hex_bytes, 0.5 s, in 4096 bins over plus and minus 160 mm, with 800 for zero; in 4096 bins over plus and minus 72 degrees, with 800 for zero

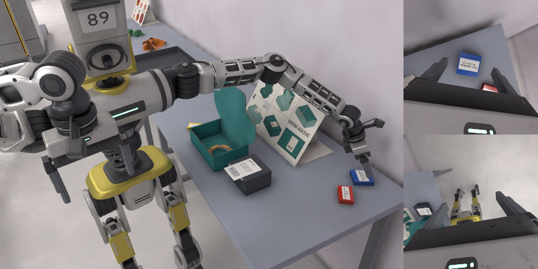R -222 381 430, 0 100 0, -85 0 -53, 110. L 507 754 853, 40 91 -6, -13 0 -99, 101. Base. Camera 830, -5 56 82, 100 8 0

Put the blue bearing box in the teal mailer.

80080080080080080000077F7E997380A813800158800800800
